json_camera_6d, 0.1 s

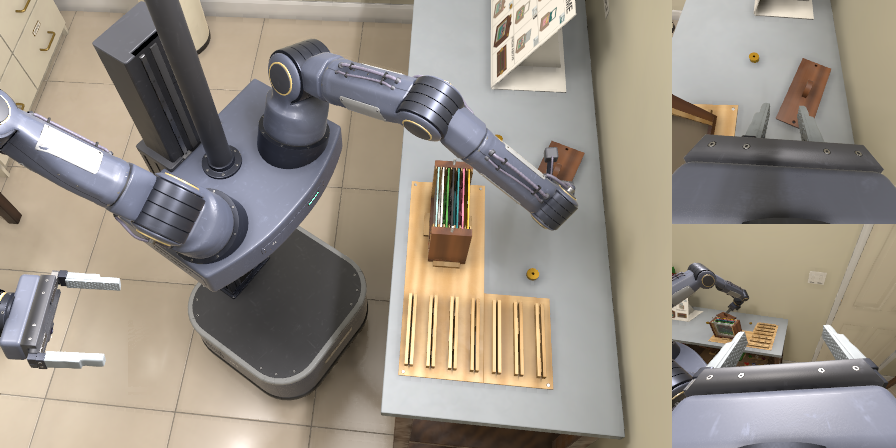R -325 135 928, 99 7 13, 3 79 -62, 110. L 446 -93 1460, 17 -28 95, 98 12 -14, 40. Base. Camera 2169, -6 -48 -87
{"right": {"position": [-0.325, 0.135, 0.928], "rotation": [0.149, -0.614, -0.775, 0.026, 0.786, -0.617], "gripper": 0.110}, "left": {"position": [0.446, -0.093, 1.460], "rotation": [0.077, -0.953, -0.292, 0.983, 0.122, -0.136], "gripper": 0.040}, "base": [0.000, 0.000, 0.000]}

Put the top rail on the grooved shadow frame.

{"right": {"position": [-0.325, 0.135, 0.928], "rotation": [0.148, -0.615, -0.775, 0.026, 0.786, -0.618], "gripper": 0.110}, "left": {"position": [0.470, -0.093, 1.477], "rotation": [0.206, -0.878, -0.432, 0.909, 0.335, -0.248], "gripper": 0.040}, "base": [0.000, 0.000, 0.000]}
